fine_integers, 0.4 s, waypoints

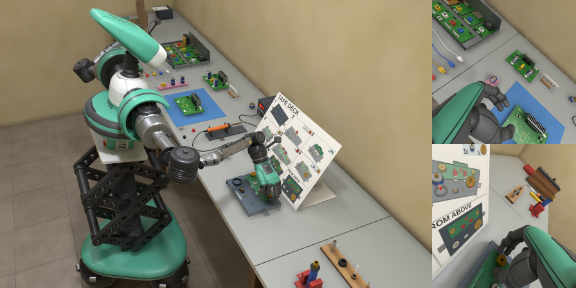R 437 -513 50, -1 0 -100, 14 -99 0, 29, tips 15 25 124, 24 69 125, 6 70 125, -10 40 66, -21 40 57. L 364 424 199, 33 -72 -61, -53 -67 51, 32, tips 15 -24 124, 24 -70 125, 6 -70 125, -10 -40 66, -21 -39 60. Base. Camera -210 -1427 1096, 34 73 -60, 91 -41 2
43655,-51268,4952,-31295,-2230,155,2912,1550,2505,12411,2394,6851,12500,612,6983,12510,-975,4000,6577,-2129,3965,5698,36410,42431,19934,22639,-5055,6908,3175,1464,-2363,12395,2380,-7036,12541,621,-7040,12542,-985,-4021,6617,-2106,-3933,5960,0,0,0

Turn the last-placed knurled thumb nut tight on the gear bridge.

43515,-51218,4996,-27217,-15421,103,2927,1454,2486,12411,2397,6889,12472,614,6896,12520,-981,4005,6623,-2134,3964,5940,36407,42451,19909,22641,-5050,6908,3152,1483,-2302,12395,2377,-7067,12539,617,-6958,12538,-993,-4032,6556,-2154,-3923,5911,-16,6,0
